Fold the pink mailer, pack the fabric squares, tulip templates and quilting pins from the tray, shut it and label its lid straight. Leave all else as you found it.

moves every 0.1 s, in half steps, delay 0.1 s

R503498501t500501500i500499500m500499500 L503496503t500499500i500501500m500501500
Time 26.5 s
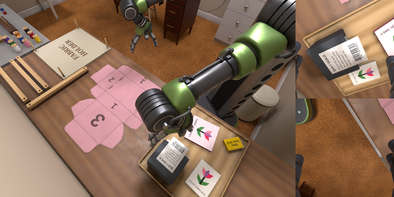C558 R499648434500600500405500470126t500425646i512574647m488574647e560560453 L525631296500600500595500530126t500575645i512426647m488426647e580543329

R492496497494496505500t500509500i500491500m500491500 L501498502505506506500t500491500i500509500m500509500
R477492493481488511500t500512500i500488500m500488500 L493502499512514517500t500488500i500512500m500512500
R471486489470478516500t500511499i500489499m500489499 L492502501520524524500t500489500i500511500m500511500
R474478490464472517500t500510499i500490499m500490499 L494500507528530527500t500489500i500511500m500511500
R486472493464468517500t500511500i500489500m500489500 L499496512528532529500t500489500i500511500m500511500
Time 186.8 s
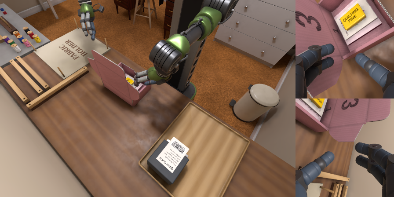C558 R434617416516547413492413451032t500475646i512524646m488524647e502579495 L499632355440577523579553530033t500525645i512476647m488476647e572575405

R495520480492520453500 L529500478530464517500
R495520478494520452500 L527500477532464516500
R494520476496518451500 L525498478532464516500
R494520476497516451500 L523498479532466516500
R493522475497516451500 L520500480533466516500
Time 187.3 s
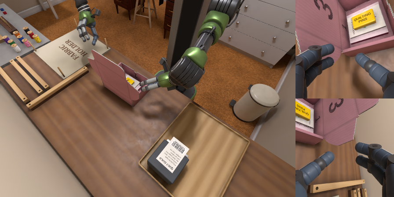C558 R433621411518538409458420458032t500475646i512524646m488524647e495578491 L504632350426564521562552559033t500525645i512476647m488476647e576575403

R493520475500516452500 L519500483533468516500
R492520473502516451500 L517500484535468515500
R494520472504514450500 L512500483535468515500
R494520472504514450500 L510500482534468513500
R493520470506514451500 L506500480534468513500
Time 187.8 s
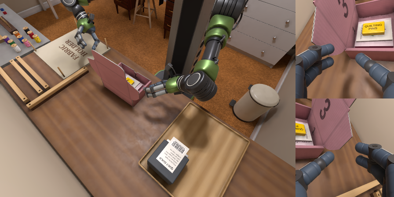C558 R431625405520532407429439464032t500475646i512524646m488524647e485577487 L507632346416552517542540581033t500525645i512476647m488476647e579575400

R493520470508514450500 L502500479534466513500
R492520468511514451500 L498502477534466513500
R494520468512514453500 L495502474534466513500
R494518468513514452500 L491502471534466513500
R494518468514516454500 L487504471534466511500
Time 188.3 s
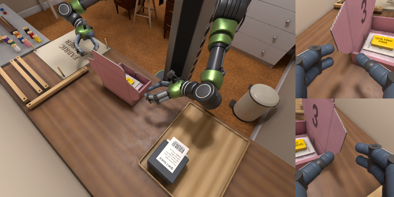C558 R430629399521530407410469469032t500475646i512524646m488524647e474573481 L506632341409541508518522596033t500525645i512476647m488476647e580574397

R493516466517516455500 L485504472534466511500
R498516466516516458500 L481504473533466509500
R512512464513512470500 L473504493525476506500
R532510464507508481500 L463504515
R547506463 L453504532
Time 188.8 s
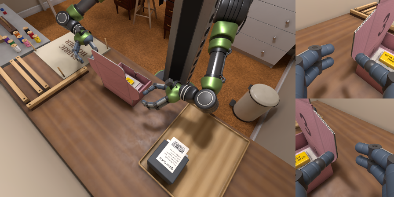C558 R429633392521534408403498477032t500475646i512524646m488524647e465568475 L502633336406535496497501600033t500525645i512476647m488476647e579573394

R552504465 L454504539501498502500
R539502476500500500500 L466502531
hold
L493500508
Rt500505500i500496501m500495500 Lt500496500i500505500m500505500
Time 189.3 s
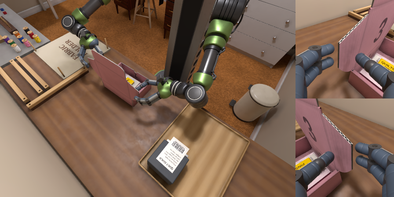C558 R437634386521534408402500478032t500475646i512524646m488524647e470570474 L495634342406534496495500600033t500525645i512476647m488476647e577574397

Rm500494500 Lt500495500i500506500
Rt500505500i500495500m500494499 Li500506500m500506500
Rt500505500i500494500m500494500 Lt500495500i500506500m500506500
Rt500505500i500494500m500494500 Lt500495500i500506500m500506500
Rt500505500i500494500m500495500 Lt500495500i500506500m500506500
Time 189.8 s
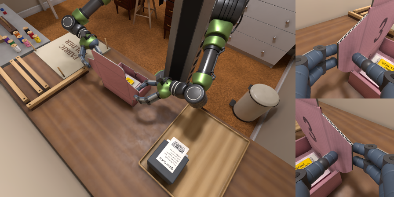C558 R437634386521534408402500478018t500482646i512518647m488517647e470570474 L495634342406534496495500600019t500519645i512483647m488483647e577574397

Rt500505500i500494500m500494500 Lt500495500i500506500m500506500
Rt500505500i500494500m500494500 Lt500495500i500506499m500506499
Rt500506500i500494500m500494500 Lt500495500i500506499m500506499
Rt500500499i500494499m500498499 Lt500495500i500506500m500500499
Ri500494499m500499499 Lt500501500
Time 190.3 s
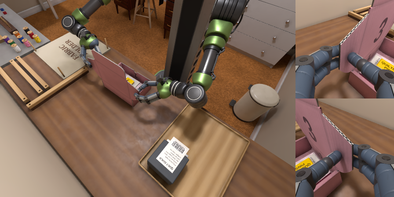C558 R437634386521534408402500478005t500487646i512509647m488511648e470570474 L495634342406534496495500600005t500513646i512492646m488489647e577574397

Rt500507497i500496498m500493497 Lt500497498i500501499m500504498
Rt500514495i500494497m500489496 Lt500491496i500505497m500510497
Rt500517493i500491495m500487495 Lt500486493i500508495m500513495
R504498505500502500500 L504498505500498500500t500486493i500509495m500512495
R520498515500510500500t500514494i500491495 L511498524500490500500t500487494
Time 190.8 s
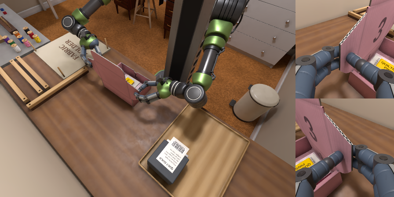C558 R437634386521534408403500478000t500490645i512506646m488509647e470570474 L494634342406534496496500600001t500510644i512494646m488490646e577574397

R539500528500520500500m500488495 L518498545500480500500
R557500534500530500500 L518498564500470500500
R567500531500536500500 L513500573500464500500t500489495
R571500521500542500500 L502500572501460502500t500491496i500509496m500513495
R568502509500544500500t500509496i500488495m500486494 L490502566501456502500
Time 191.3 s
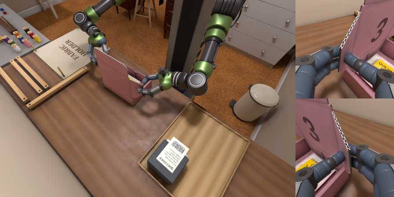C558 R444634390506535406400500493000t500493644i512507645m488509647e485576483 L497634350408535481480500598000t500507643i512493646m488490646e583578413

R565506499497548499500 L482504561501452502500i500512495
R562510496497548499500t500510495m500490495 L480510557499452503500m500509497
R559520504492542501500m500492497 L488520556497458508500
R554532513487532501500t500512494i500489496m500493497 L498530554492466512500
R546546525480520505500 L513544549489478518500t500489495i500511496m500506498
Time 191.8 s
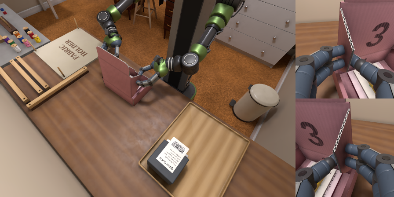C558 R454635391476532408403500525000t500491645i512509646m488506646e506579498 L494635361417532453451500587000t500510644i512492645m488494645e594579432

R539558533475512507500 L523556542486488522500
R529564535472506511500 L528564533483494525500
R520564530472504511500 L526562523483496525500i500514495m500506497
R512548521479502507500i500483493m500491496 L519544513
L511526506493498510500
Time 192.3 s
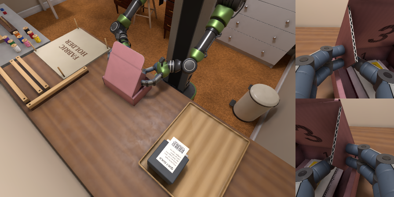C558 R460645397467513406406500533000t500491645i512509646m488507646e508579499 L499645368418514444443500582000t500509644i512493645m488493646e595578433

hold
Ri500487495 L501502502
hold
hold
Rt500506497i500493497m500495498
Rt500499500i500499500m500499500
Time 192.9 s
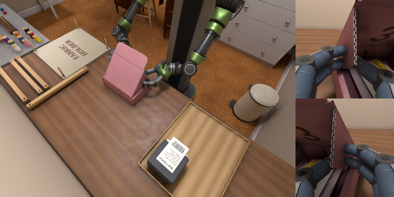C558 R460647398467509406406500533000t500491645i512507645m488507646e505579497 L500647368418510443443500582000t500509644i512494645m488493646e593579431

Rt500499500i500501500m500502500
Rt500498500i500503500m500503500
Rt500497500i500503500m500504500
Rt500494500i500506500m500508500
Rt500494500i500507500m500508499
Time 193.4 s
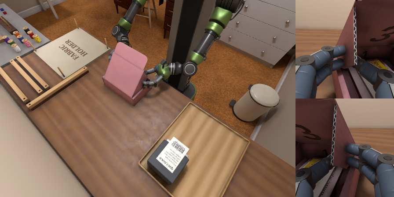C558 R461647398467510406406500533005t500488645i512511646m488511647e505579497 L500647368418510443443500582000t500509644i512494645m488493646e594579431

Ri500507501m500507500 L499502503
Ri500504501m500502501
Ri500501501m500500501
Rt500499501i500499500
hold
R508498512
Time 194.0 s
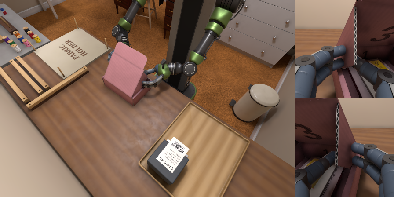C558 R461647398467510406406500533019t500482645i512518647m488518647e505579497 L500647368418510443443500582000t500509644i512494645m488493646e593579431

R518498529
R525498546
R524498557
R502494563
R471490568
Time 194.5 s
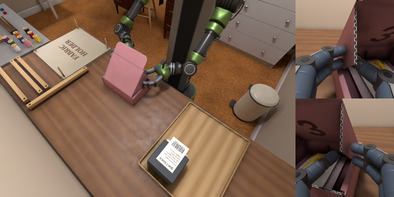C558 R464647404467510406406500533019t500481646i512518647m488518647e510579501 L500647368418510443443500582000t500509644i512494645m488493646e593579431

R444470556502496505500t500492500i500508500m500508500
R425438534510490517500t500490500i500510500m500509500
R424412510519482527500i500508500
R430402496526478532500
R446406487529476535500
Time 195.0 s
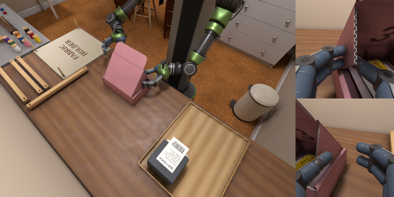C558 R453638412472513405404490526036t500472646i512526647m488526647e514578501 L500647368418510443443500582000t500509644i512494645m488493646e593579431

R459414483531476534500
R473422479533478533500
R483428477535480533500
R490432474537482534500
R498436472537482534500
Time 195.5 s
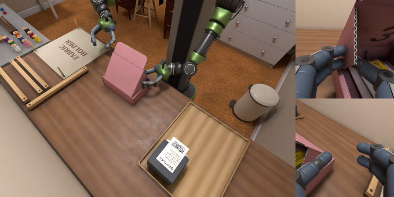C558 R446622408483529406407464506038t500471646i512527647m488527647e514578501 L500647368418510443443500582000t500509644i512494645m488493646e593579431

R506440469537484534500
R514444467537484534500
R523448463538486535500
R531452462538488535500 Li500510496m500508497
R541460459538490535500
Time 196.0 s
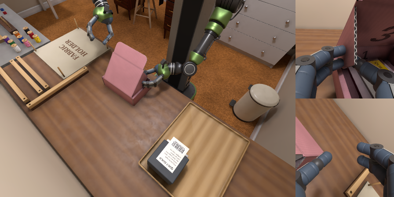C558 R448611402483549415418445484038t500471646i512527647m488527647e510579501 L500647368418510443443500582000t500509644i512494645m488493646e593579431

R551464457538492535500
R561472455538492535500
R571478453536494536500
R584488453537494538500
R597496452535494539500
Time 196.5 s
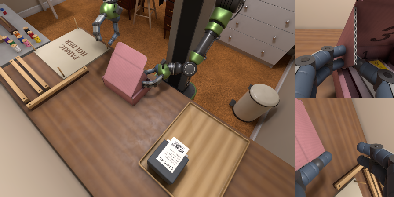C558 R459606393473565429435433464038t500471646i512527647m488527647e506579499 L500647368418510443443500582000t500509644i512494645m488493646e593579431

R608508453533494540500
R618518455532494541500
R609528470526494534500
R584538497522496519500
R557546520521498502500
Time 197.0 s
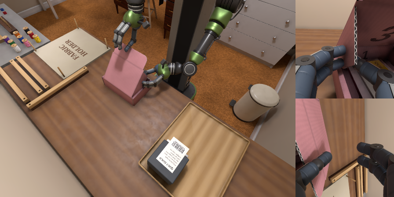C558 R479609385458570443455429446038t500471646i512527647m488527647e503579491 L500647368418510443443500582000t500509644i512494645m488493646e594579431

R537552534521498488500
R526558532524498480500
R518566525527500477500t500498500
R508572514527500477500t500495500i500502500m500502500
R498576501528500479500t500494500
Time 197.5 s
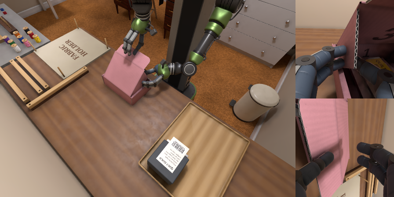C558 R486620390464581454450442436034t500475645i512527647m488527647e503579489 L500648368418511443443500582000t500510645i512495645m488494646e593579430

R491572489519500485500t500493501i500501500m500500499
R485564481506500495500t500493502i500499500
R485552481494500505500t500500502i500495500m500495500
R484540483485500511500t500502501
R484528483482500513500i500499500m500500501
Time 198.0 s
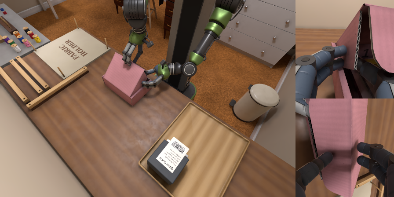C558 R484632387469587461447450431035t500473645i512526647m488525647e502578483 L500647368418510443443500582000t500510645i512495645m488493646e593579430

R484520483482500513500t500505499i500496499m500496499
R484516485484500509500i500495499
R487512486490500507500t500502500
R488510488494500505500
R489508490495500504500
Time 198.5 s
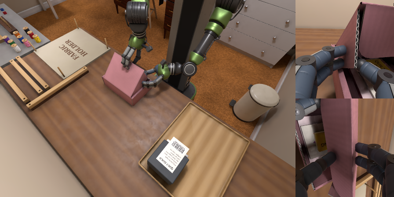C558 R482635384463581453450441437027t500478644i512523646m488523646e503578485 L500647368418510443443500582000t500510645i512495645m488494646e593579430

R492506493
R493504494496500502500
hold
hold
hold
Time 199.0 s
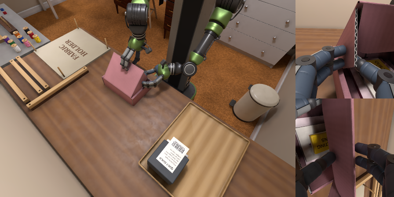C558 R481636383462579452451439438027t500478644i512523646m488522646e503578484 L500647368418511443443500582000t500510645i512494645m488494646e593579430

R498502501t500503499i500496499m500496499 Lt500491496i500507497m500505497
Lt500497499i500502499m500502499
Rt500504499i500495499m500495499 Lt500501500i500499500m500499500
Lt500502500i500498500m500498500
Rt500505499i500493499m500494499 Lt500503500i500497500m500497500
Rt500506499 Lt500504500i500496500m500496500
Rt500507498i500492498m500493498 Lt500506500i500492500m500492500
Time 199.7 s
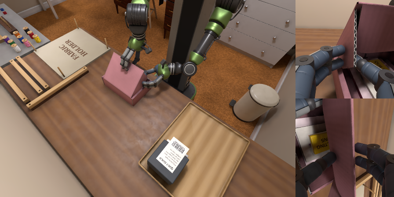C558 R481636383462579452451439438025t500479644i512522646m488522646e503578484 L500647368418510443443500582004t500512645i512492646m488491646e593579431

Rt500508498i500491498m500492498 Li500493501m500493501
Rt500509497i500491497m500491498
Rt500509497i500490497 Li500497501
Rt500510497i500490497m500491498
Ri500490497m500491497 Lt500500501m500499500
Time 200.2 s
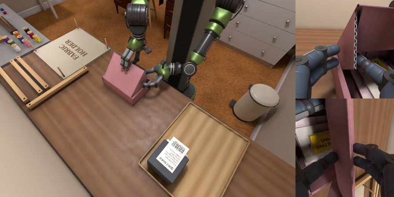C558 R481636383462579452451439438019t500482643i512519645m488519646e503578484 L500647368418510443443500582017t500518645i512484647m488484647e593579431

Rt500510497i500489497m500490497 L504498505
Rt500510497i500488497m500489497 L515498518
Rt500510496i500488496m500489497 L530498532
Rt500510496m500490497 L543498537
R501502506t500506498i500494498m500494499 L556496532
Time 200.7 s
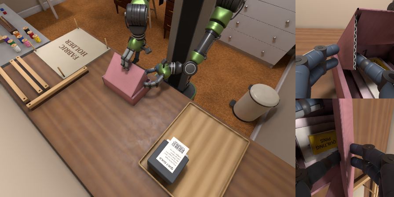C558 R481636382462579452451439438009t500487643i512514645m488514645e503578484 L501647369418511443443500582018t500518646i512483647m488483647e595579432

R504512514498500501500t500501500i500499500m500499500 L565492503
R508524523498502501500t500498501i500502501m500502501 L574488475497500499500t500504500i500496500m500496500
R512536527t500497500i500503501m500503500 L569486453486496493500t500504498i500493500m500493500
R514540527t500500499i500499500m500500499 L560486444474490486500t500502498
R516540526504500498500t500500499i500499499m500499499 L550486440464486479500t500499498
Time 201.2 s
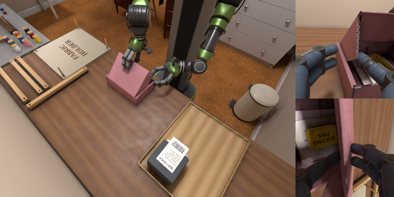C558 R482639385461578451451438439014t500485643i512517646m488516646e503579487 L514646370418510443443502582030t500527647i512480647m488480647e597578440

R516540526508500494500t500497500i500500499m500502499 L544488438460484474500t500495498
R514538527517500488500t500488501i500505499m500508500 L544488436456486471500t500491498
R513532523522500481500t500489502i500502499 L542488433457486469500t500489498
R511520515524500480500t500481502i500511500m500513502 L540492434457488469500t500491498
R507512515524500480500t500480501i500513500m500511501 L540494429459486468500
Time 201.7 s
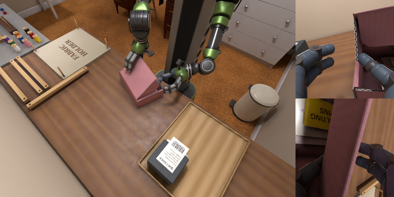C558 R485646389465583456448444435033t500475644i512527646m488524645e503579487 L523644358425507435440532573037t500531646i512476647m488476647e595577443

R505508520523498483500t500481500i500511500 L542498419459486464500t500482497
R502506523523494483500i500504500m500503500 L541498411459486462500t500477497
R504502509519496483500t500491499i500503500m500504500 L538500428460490461500t500497500
R506508508519496485500t500496499m500499500 L536500433461492463500t500504502
R507522510518498485500t500508500i500494501m500495500 L536502433463494462500
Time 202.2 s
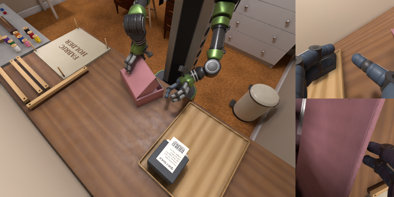C558 R486648391475592470442461429069t500453645i512542646m488536646e502578481 L530643344431505428446563556026t500519644i512476647m488476647e593577442

R507536510516498486500t500520499i500485500m500488499 L537504431465494461500t500503501
R507548510t500528496i500475497m500479496 L535506427467496460500
R507556510t500525495i500473497m500476495 L533510423467496460500
R509554511t500512498i500477499m500479498 L534512419468498458500
R508550512514498492500t500499502i500481501m500483500 L533514417469500457500
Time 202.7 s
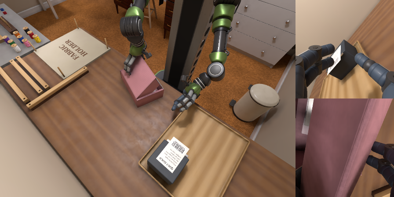C558 R487649392479594473441466427053t500472642i512546644m488540645e501577477 L538644330435504424465587535031t500525646i512476647m488476647e591578436

R498500496502500499500t500494502i500483501m500484500 L493500510505500506500
hold
Rt500499500
Ri500486500m500487499
hold
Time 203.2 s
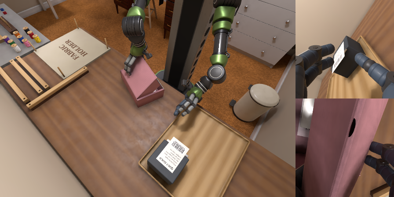C558 R486649391477592470441462429055t500468644i512543645m488537646e502578480 L538645327435505424468589532031t500525646i512476647m488476647e591579435

Rt500499501i500491501m500493500 L501498502
Rt500495501i500493501m500494500 L500500504503502503500t500502500i500499500m500499500
Rt500494501i500494501m500495500 L499498522513506509500
Rt500494500m500496500 L499496542523510518500i500499500
Rt500495500i500495500 L500494557531514525500
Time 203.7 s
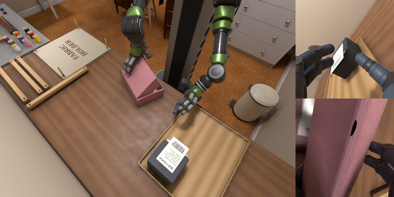C558 R486649391478593471440463429059t500464645i512544646m488537646e501577479 L538645329434505425466587535033t500526646i512476647m488475647e591578435

Rt500496500m500496500 L499494566535516528500
L497494567536518530500
Rt500503500i500492500m500494500 L496496563535518528500
Rt500507499i500491500m500492499 L494498560537520527500
Rt500509499i500490500m500491499 L491502557537520527500
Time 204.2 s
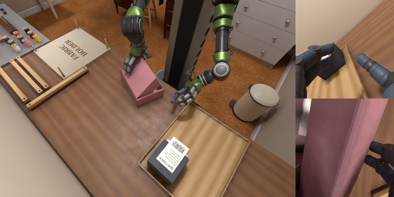C558 R486649391478593471440464428064t500459645i512544646m488538647e501577478 L537644341426508433457570557034t500527646i512475647m488475647e590578439

Rt500504500m500492499 L490502555537522527500
Rt500499500i500492500m500493499 L489504553536522526500
Rt500496501m500494500 L487504550537524523500
Rt500496501i500494501m500495500 L487506548537524523500
Rt500496500m500496500 L486506546538526520500
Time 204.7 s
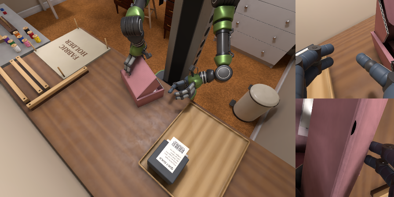C558 R486649391478593471440464428060t500463645i512544646m488537646e501577478 L535645352416510447456545578034t500527646i512475647m488475647e589578436

Rt500497500i500495500 L486508546538526520500
Rt500499500i500494500 L486508546539526518500
Rt500504500i500492500m500493500 L483508545540528515500
Rt500507499i500491500m500492499 L482508543539528513500
Rt500507499i500490500 L483506541537526509500
